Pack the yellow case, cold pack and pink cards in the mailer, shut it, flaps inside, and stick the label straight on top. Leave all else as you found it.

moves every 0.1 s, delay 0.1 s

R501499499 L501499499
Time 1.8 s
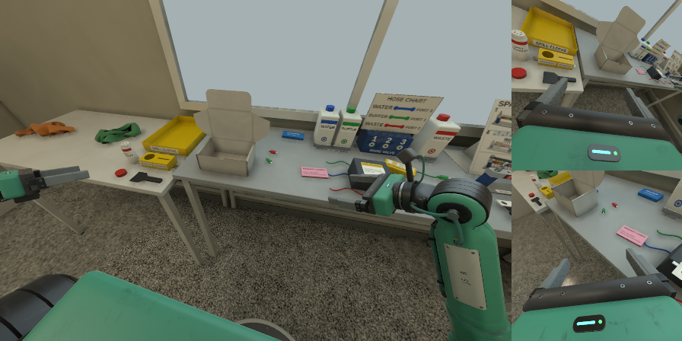C541 R563589335445553564574496567110e622633249 L382578341560534573580470448110e368622234 E516541

R501498499 L501497499
R500493499e500494500 L501492499e500494500
R500487498e499488499 L501486498e500487500
R501481498e500482499 L501481498e500481500
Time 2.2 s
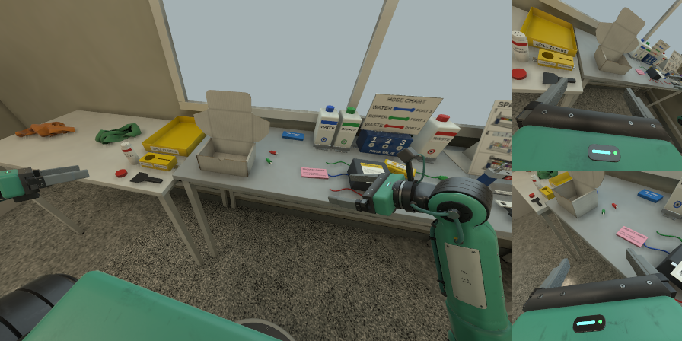C541 R563588335445554564574496567110e622634249 L382578341560534573580470448110e368623235 E516541

R501477498e501479502 L500476498e499479501
R501473499e501476505 L500473499e497476502
R500475499e500477503 L501475499e498477501
R501477499e500478501 L501476499e499478501
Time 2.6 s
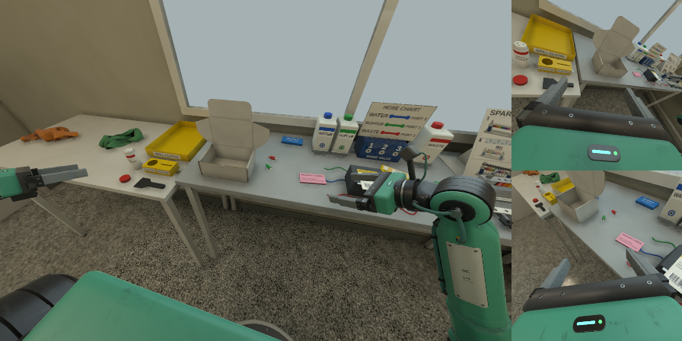C541 R563587334445554564574496567110e623633250 L382577341560534573580470448110e367623235 E516541

R501479499e500480499 L501478498e501480500
R501479499e500479499 L501479498e501480500
R500479499e500479499 L501479499e500479500
R500478498e500479500 L500477499e499478500
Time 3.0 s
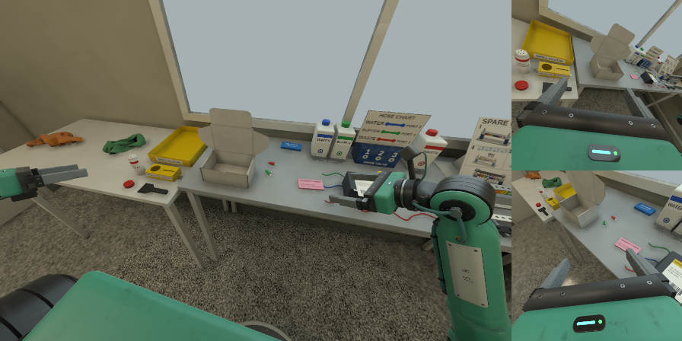C541 R563587335445554564574496567110e623633250 L382577341560534573580470448110e367623235 E516541

R501478498e500479500 L500477499e499478500
R501479499e500480500 L501478498e500479500
R501480499e500480499 L501479498e501480500
R501479499e499480499 L501479499e501480500
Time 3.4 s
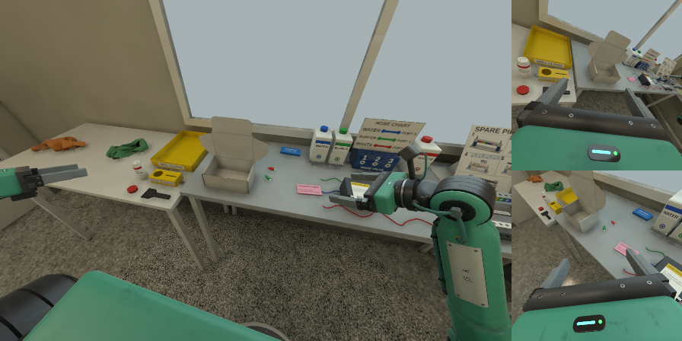C541 R563587335445554564574496567110e623633250 L382576341560534573580470448110e367622235 E516541

R501477498e500478501 L501477499e500478501
R501478498e500479500 L501478499e500479500
R501480499e500480499 L501479498e500480500
R500484499e499482496 L501483498e502482498
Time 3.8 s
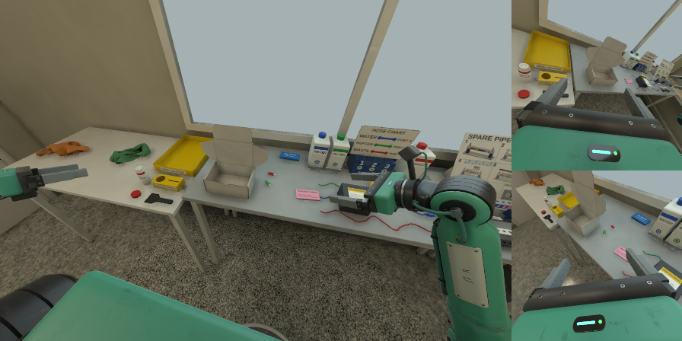C541 R563587334445554564574496567110e623633250 L382577341560534573580470448110e367622235 E516541

R500489499e498487495 L501488498e502486498
R501495498
hold
hold
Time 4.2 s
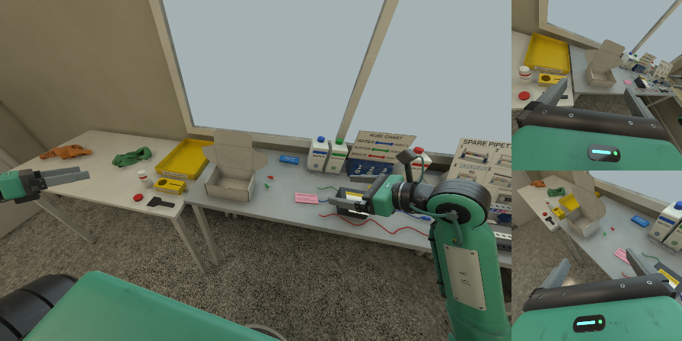C541 R563589335445554564574496567110e622633248 L382579341560534573580470448110e368622234 E516541

hold
hold
B501500500
B507503501
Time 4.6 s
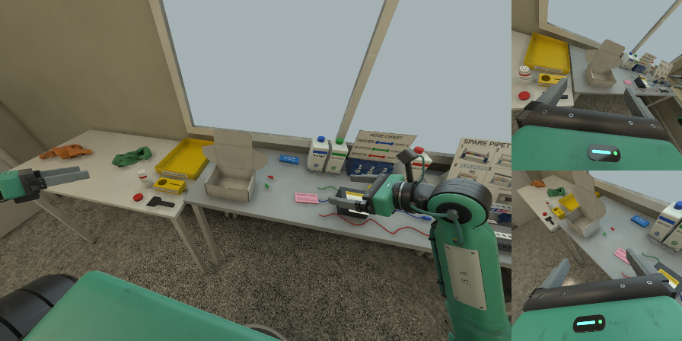C541 R563589334445554564574496567110e622633248 L382578341560534573580470448110e368622234 E516541

B517508502
L500500502 B528514503
B539519505
B547523506
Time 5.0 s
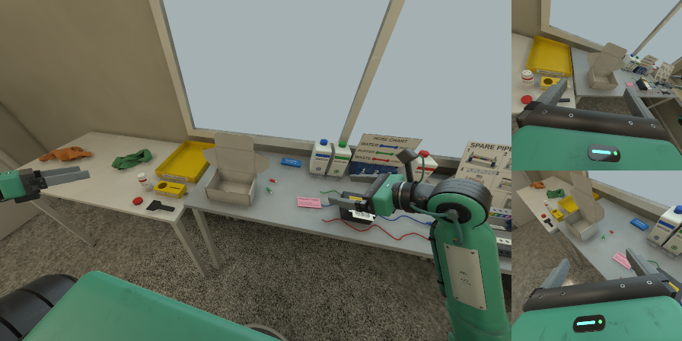C541 R563589335445553565574495567110e622633247 L382578342560533573580471448110e368622234 E516541

B553526506
B557527507
B559528507
B558528507
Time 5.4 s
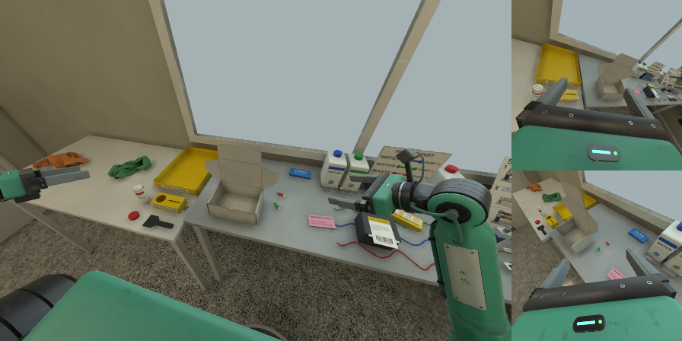C541 R563589335445554564574496567110e623633245 L382578341560534573580470448110e368622232 E516541

B554527506
B548523506
B541519505
B532515504
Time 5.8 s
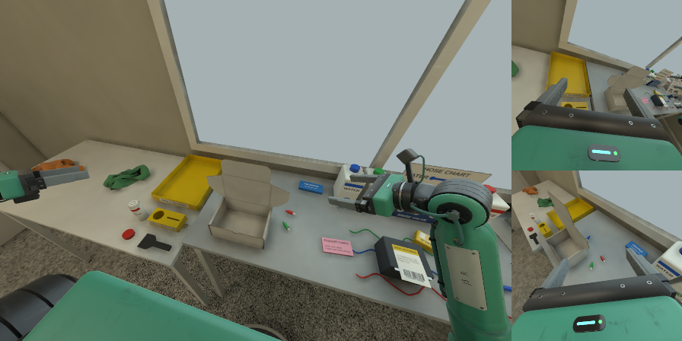C542 R563589334445554564574496567110e623633244 L382579341560534573580470448110e369622231 E516541

B520510503
B509504501
hold
hold
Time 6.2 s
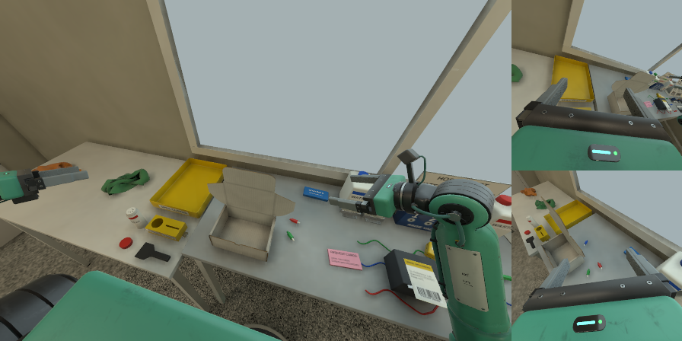C542 R563589334445554564574496567110e623633247 L383578340560534573580470448110e368622233 E516541

hold
hold
hold
hold
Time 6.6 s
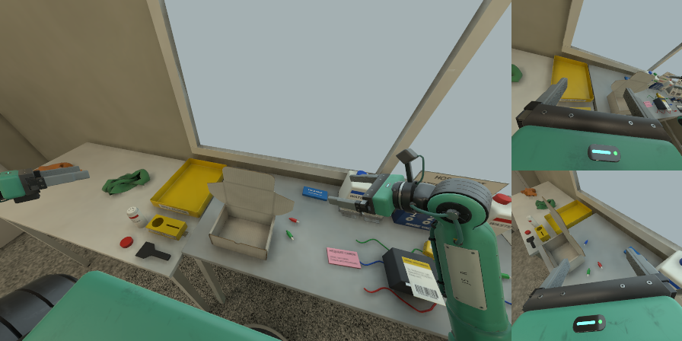C541 R563589335445554564574496567110e622633248 L382578341560534573580470448110e368622234 E516541

hold
hold
hold
E499500
